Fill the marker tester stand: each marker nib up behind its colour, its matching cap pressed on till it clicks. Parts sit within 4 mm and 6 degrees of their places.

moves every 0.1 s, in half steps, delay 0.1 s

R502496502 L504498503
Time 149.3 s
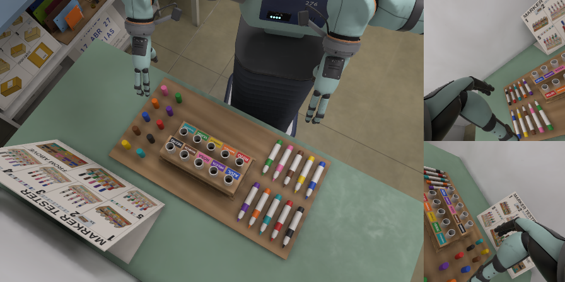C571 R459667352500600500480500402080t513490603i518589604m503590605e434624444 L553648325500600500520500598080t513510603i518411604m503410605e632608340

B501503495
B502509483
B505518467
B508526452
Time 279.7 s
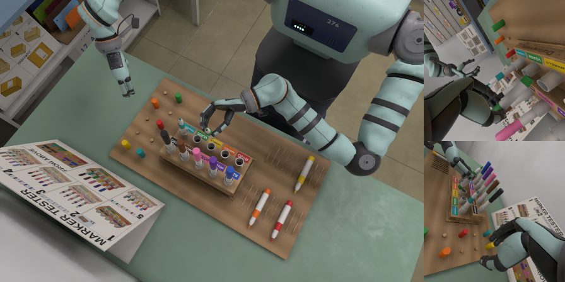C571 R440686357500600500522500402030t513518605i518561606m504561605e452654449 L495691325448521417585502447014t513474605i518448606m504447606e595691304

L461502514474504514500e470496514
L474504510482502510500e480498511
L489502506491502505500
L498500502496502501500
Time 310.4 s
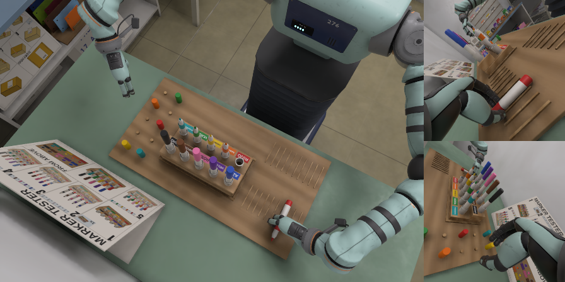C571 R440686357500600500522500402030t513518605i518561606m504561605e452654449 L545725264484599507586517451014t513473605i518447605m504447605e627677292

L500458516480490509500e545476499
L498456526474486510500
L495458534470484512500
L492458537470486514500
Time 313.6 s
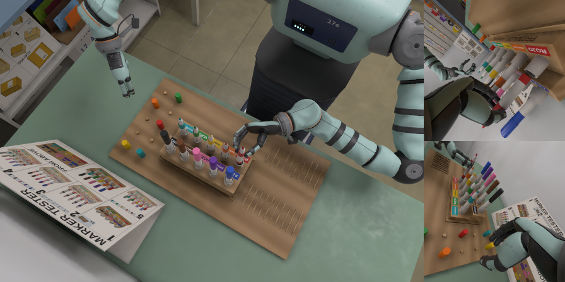C571 R440686357500600500522500402030t513518605i518561606m504561605e452654449 L518693310445499416584494445013t513473604i518447605m503448605e626694299

L504510501
hold
hold
hold
L502510500
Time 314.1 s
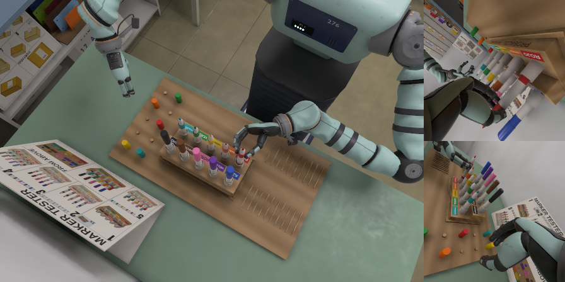C571 R440686357500600500522500402030t513518605i518561606m504561605e452654449 L519696310445499416584494445013t513473604i518447605m503448605e626696300

L502526500498500500500
L502528500
L502522502t499493498e501506504
L504512503
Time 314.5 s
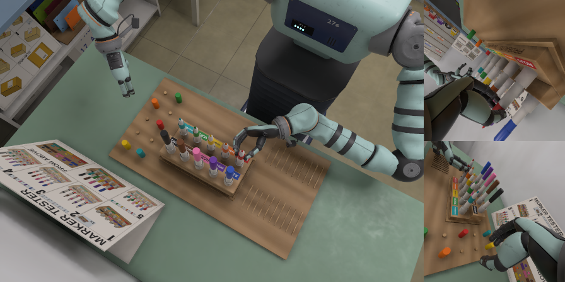C571 R440686357500600500522500402030t513518605i518561606m504561605e452654449 L518700310445498416584493446013t513473604i518447605m503448605e627698301

hold
hold
hold
hold
R509506495 L502498500t499495499i500503499m501502499
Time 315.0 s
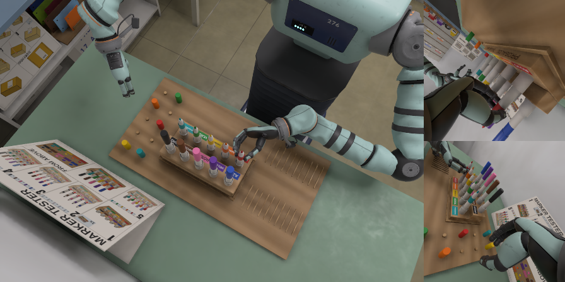C571 R440686357500600500522500402030t513518605i518561606m504561605e452654449 L518702310445498416584493446013t513473604i518447605m503447606e627698302

R518518489 L502500500t500498500i500501500m500501500
R530534476500498500500 Lt500501500i500499500m500499500
R539546467 Lt500501500i500498500
R544556462500498500500 L509494507t500502500i500498500m500498500
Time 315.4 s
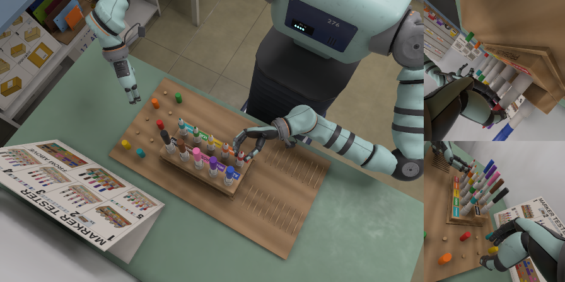C571 R444693353500600500523500403030t513518605i518561606m504561605e451657447 L518702310445498416584493446016t513475605i518446605m503447606e627698302

R546558462500498500500 L516490513t500502500i500497500m500497500
R544558464500496502500e501556468 L533482509t500505500i500496500m500494500
R539556469 L551476498i500497500m500496500
R528542478 L563474469
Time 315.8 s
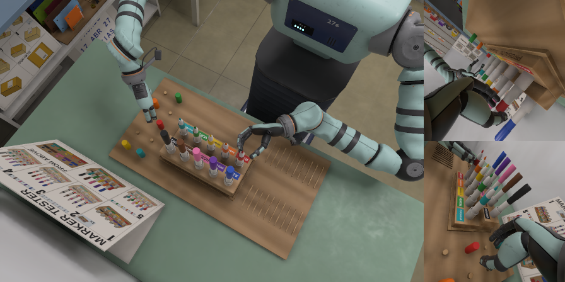C571 R453706345500600500525500403030t513518605i518561606m504561605e451667440 L523700312445499416583493445023t513478605i518442605m503442606e630698302

R518526487 L569476442
R511510494 L568480425e589430489
L565482419m501500500e585428497
R502498502 L564486421e580438508
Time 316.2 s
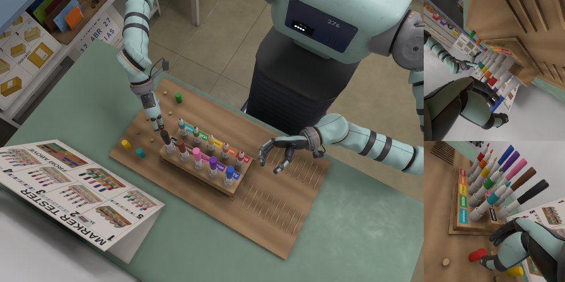C571 R457712342500600500525500403030t513518605i518561606m504561605e452672437 L538696298445499416583493445026t513480605i518441605m503441606e648687299

L561490428e570450517
L548494449
L533494471
L518496487
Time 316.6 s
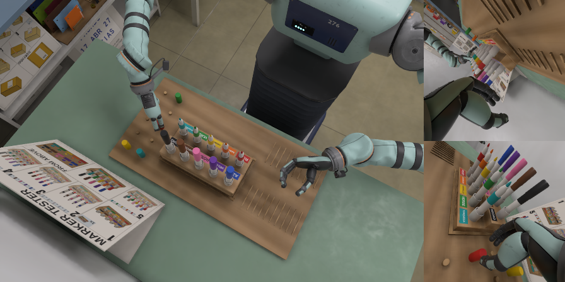C571 R457712342499600500525500403030t513518605i518561606m504561605e452672437 L550694285445499417583493445026t513480605i518441605m504441606e663675302

hold
hold
hold
hold
R502506502500498500500
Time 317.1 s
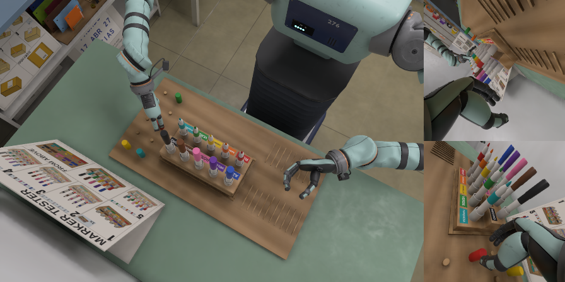C571 R457712342500600500525500403030t513518605i518561606m504561605e452673437 L551694283445499416584493445026t513480605i518441605m504441606e665674303

R502518502
R502526502
R502530502
R500524502
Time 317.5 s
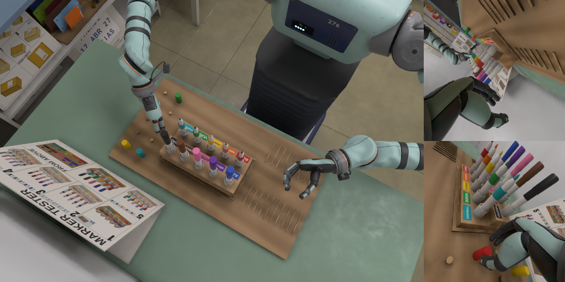C571 R457717342500600500526500403030t513518605i518561606m504561605e452675437 L551694283445499416584493445026t513480605i518441605m504441606e665674303

R500516502
R502506500
hold
hold
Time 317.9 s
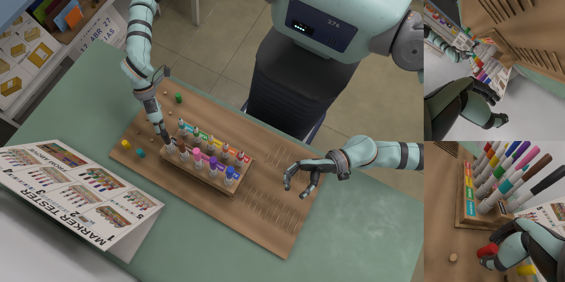C571 R456720342500600500526500403030t513518605i518561606m504561605e453677437 L551694283445499416584493445026t513480605i518441605m504441606e665674303

Rt500504500i500496500m500497500
Rt500506500i500493500m500495500
Rm500495500
Rt500505500i500493500m500495500
Rt500504500i500493500m500495500
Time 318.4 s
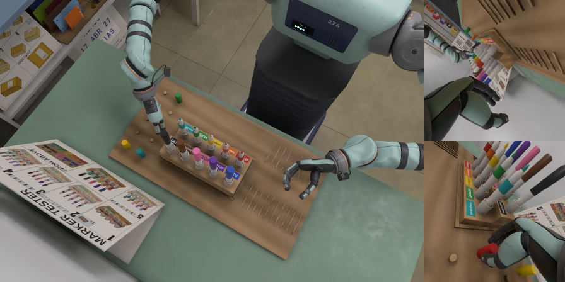C571 R456720342500600500526500403019t513523605i518555606m504556605e453677437 L551694283445499416584493446026t513480605i518441605m504441606e665674303

Rt500504500i500493500m500495500
Rt500499500i500498499m500495500
Rm500495500
R502498502t500506498i500494498m500499499
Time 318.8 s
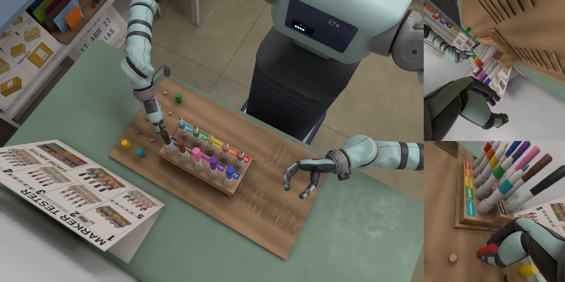C571 R457720342500600500526500403015t513523605i518550606m504551606e453677437 L551694283445499416584493446026t513480605i518441605m504441606e665674303

Rt501510498i500493499
R502496502t500509498i500494499m500501499
R504488503
R505476507m500498499
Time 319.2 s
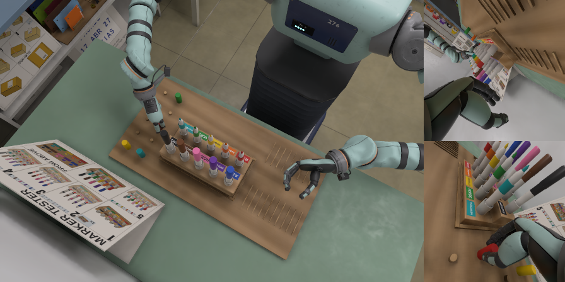C571 R457720342500600500526500403013t512525605i518549606m504552605e453677437 L551694284445499416584493446026t513480605i518441605m504441606e665674303

R516454517t501506499
R528434526
R542422529
R557418525500500498500t502508498
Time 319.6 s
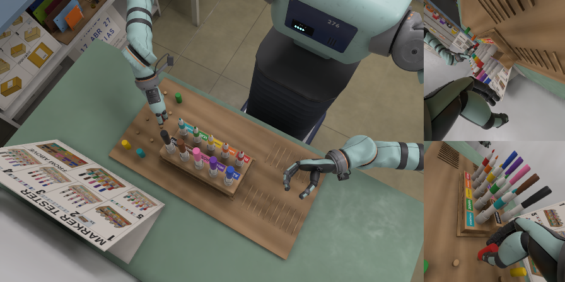C571 R461709346499600500526500403013t512524605i518549606m503552605e452671440 L551694283445498416584493445026t513480605i518441605m504441606e665674303

R569420512i499494498
R575424497t502509498
R580432480
R582440464t501508498
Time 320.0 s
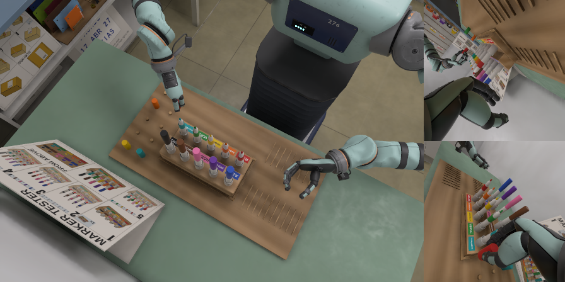C571 R476693347499600500526500403012t513525605i518549606m503552605e450661441 L551694284445498416584493446026t513480605i518441605m504441606e665674303

R582450454
R583458446
R582464439498498500500
R579470433
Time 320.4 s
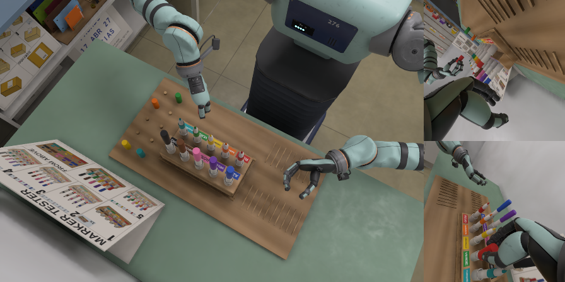C571 R494683336500600501526501403012t513525605i518549606m503552605e450658422 L551694283445499416584493446026t513480605i518441605m504441606e665674303

R576476426
R572482424e538502392
R564488425e543506403
R555494427
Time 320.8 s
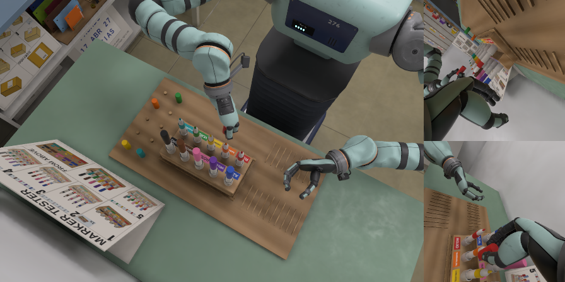C571 R510679320500600501527501404012t513525605i518549606m503552605e456656397 L551694283445499416584493446026t513480605i518441605m504441606e665674303

R539498443
R524498463 L500496502
R510498485
R500498498t500507498m500499500
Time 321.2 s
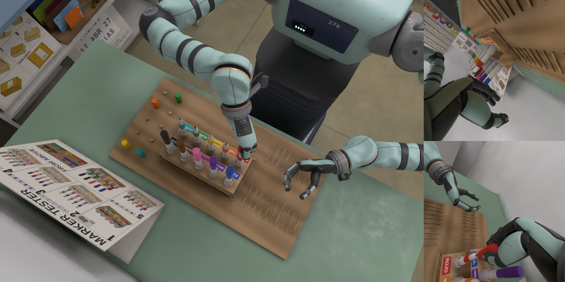C571 R518679308500600501527501404012t513525605i518549606m503552605e464656383 L551694283445499416584493446026t513480605i518441605m504441606e665674303

Rt500506499
hold
hold
hold
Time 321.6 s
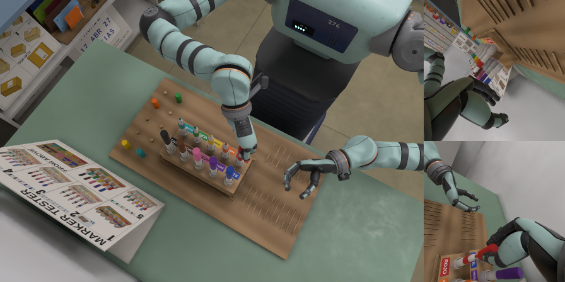C571 R518679308500600500526500404013t512524605i518549606m503552605e464656383 L551694283445499416584493446026t513480605i518441605m504441606e665674303

R499498504
R497498506
hold
hold
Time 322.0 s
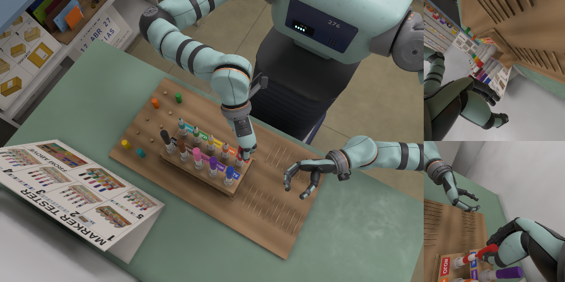C571 R518679308500600500526500404013t512524605i518549606m503552605e464657383 L551694283445499416584493445026t513480605i518441605m504441606e665674303

hold
R502502502501500494500
R502506502500500490500
R501512504
R499518504
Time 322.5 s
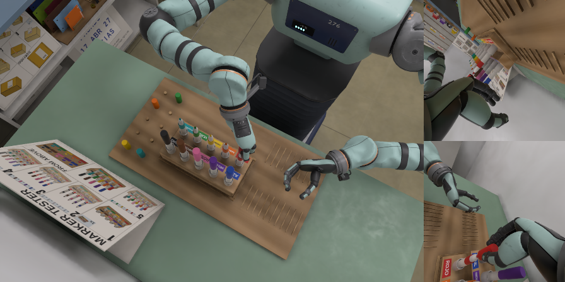C571 R518680308504600500527499404013t512524605i518549606m503552605e464658384 L551694283445499416584493445026t513480605i518441605m504441606e665674303

R500524502
R500530502
R500528502
R501520504
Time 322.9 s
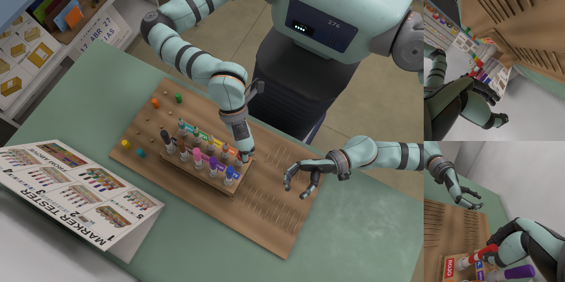C571 R518686308504600500526499404013t512524605i518549606m503552605e463662385 L551694283445499416584493445026t513480605i518441605m504441606e665674303

R501510504
hold
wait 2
R500498502t501503499i500497499
R500500502t501500500i500499500m500499500
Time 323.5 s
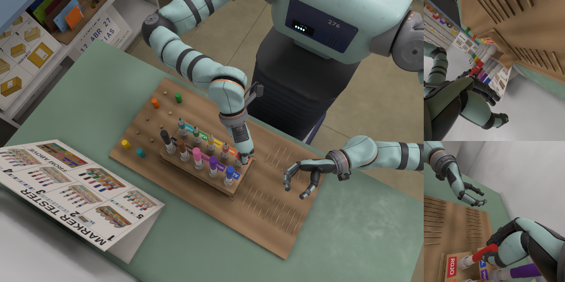C571 R518689308504600500526499404013t512524605i518549606m503552605e463665385 L551694283445499416584493446026t513480605i518441605m504441606e665674303

Rt500499500i500501500m500501500
Rt500499500i500502500m500502500
R500490502t500498500i500503500m500503500
R499480506t500497500i500503500m500504500
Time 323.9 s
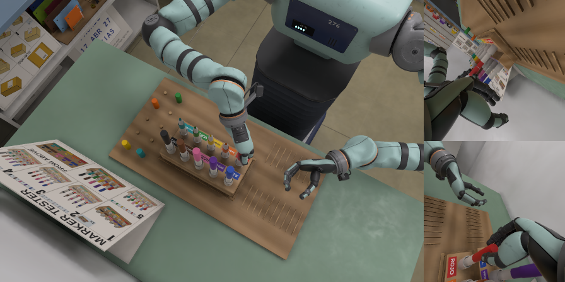C571 R518689308504600500526499404016t513523605i518550606m503552605e463665385 L551694283445499416584493446026t513480605i518441605m504441606e665674303

R497468520t500493500i500511500m500508500
R491462535500498500500t500496499i500509499
R477468557m500504500
R460482575500498500500
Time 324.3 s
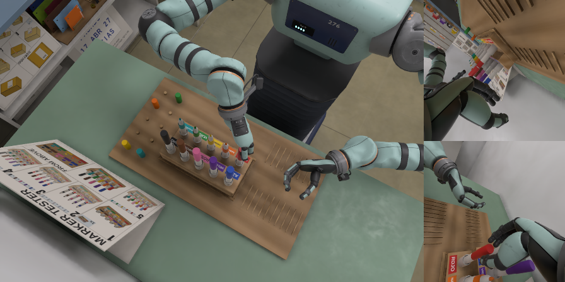C571 R517684312504600500527498404028t512518605i518558606m503560605e461661388 L551694283445499416584493445026t513480605i518441605m504441606e665674303

R446498579502498502500e462506581
R436508577502498502500
R430516574502496500500
R427522570502496500500
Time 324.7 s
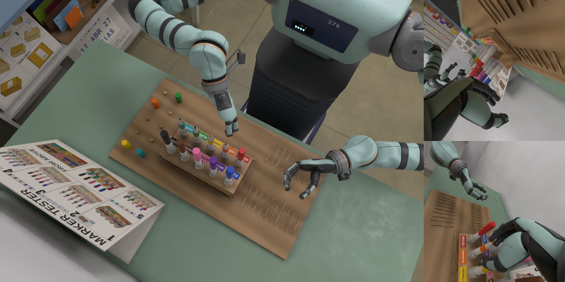C571 R506683328503600499528498404030t513518604i518561605m503561605e453661405 L551694283445499416583493445026t513480605i518441605m504441606e665674303

R425526568
R425528566502498502500
R424532561502496502500
R423534557e507500588
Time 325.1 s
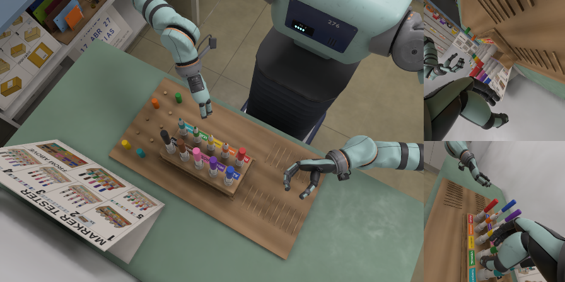C571 R490688343503600499531498405030t513518604i518561605m503561605e449661429 L551694283445499416583493445026t513480605i518441605m504441606e665674303

R421536555502498502500e512500579
R421538553502498502500
R422542547502498502500
R423548541502498502500
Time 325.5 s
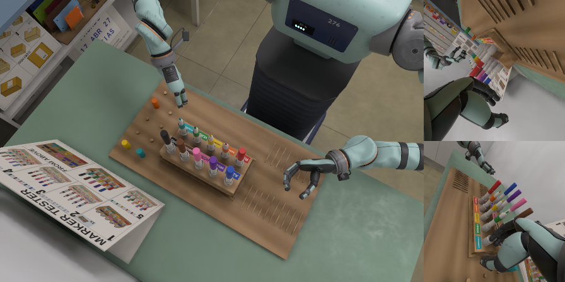C571 R472697354502600499533499405030t513518604i518561605m503561605e452660448 L551694283445498416584493445026t513480605i518441605m504441606e665674303

R425550531502498502500
R432548520502498502500
R450538511500498502500
R469526503
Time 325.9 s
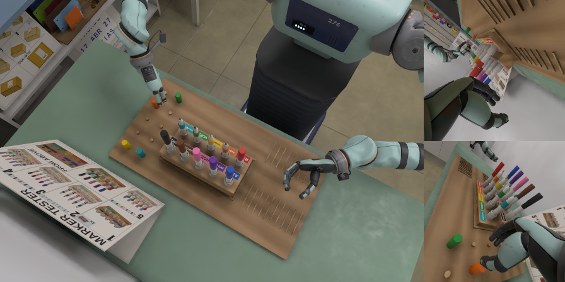C571 R456708361501600500534500406030t513518604i518561605m503561605e454663454 L551694283445499416584493445026t513480605i518441605m504441606e665674303

R488510502
hold
hold
hold
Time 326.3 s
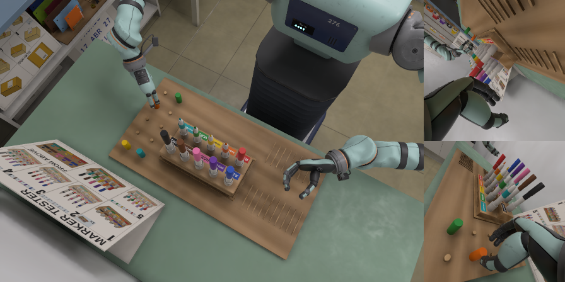C571 R451712362501600500535500406030t513518604i518561605m503561605e454665454 L551694283445499416584493445026t513480605i518441605m504441606e665674303

R502498500
hold
R502502500
R502512500500500502500
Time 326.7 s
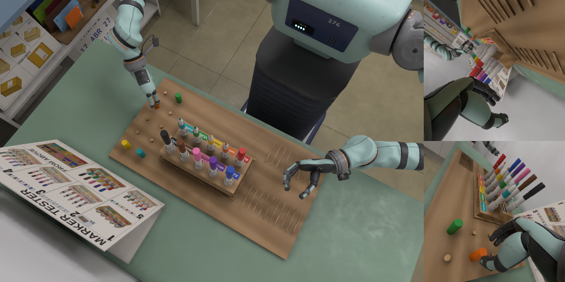C571 R451712361501600500535500406030t513518604i518561605m503561605e454665454 L551694283445499416584493446026t513480605i518441605m504441606e665674303

R502522500
R502528500
R502528502
R502520502
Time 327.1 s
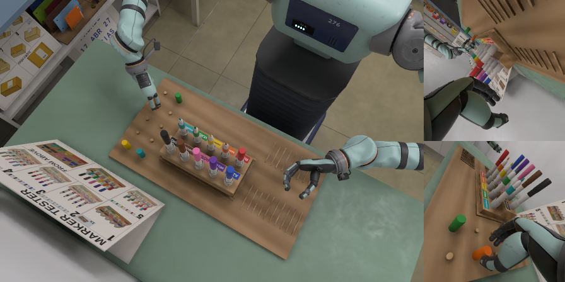C571 R451717361500600500535500406030t513518604i518561605m503561605e455669454 L551694283445499416584493446026t513480605i518441605m504441606e665674303

R502510502
hold
hold
hold
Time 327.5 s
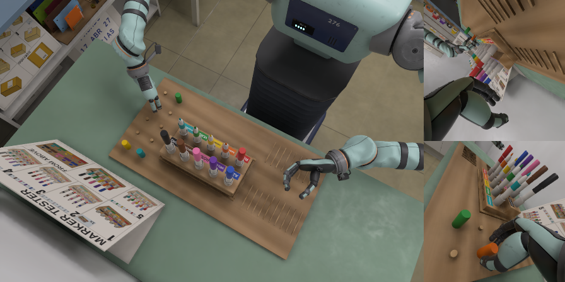C571 R451720361500600500535500406030t513518604i518561605m503561605e455671454 L551694283445499416584493446026t513480605i518441605m504441606e665674303

hold
hold
R504496501
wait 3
Rt500505500i500496500m500495500
hold
Ri500496500m500495500
